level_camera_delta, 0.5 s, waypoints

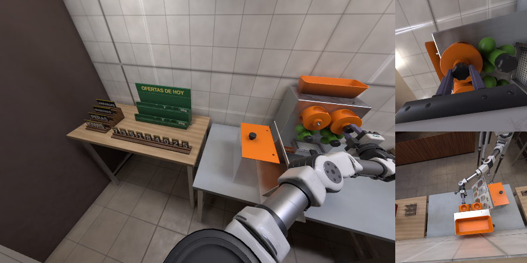R 716 400 475, 27 0 96, 2 100 0, 37. Base. Camera 724, 0 65 76, 100 0 0

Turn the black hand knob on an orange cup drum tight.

R500500500502500506516 B500500500
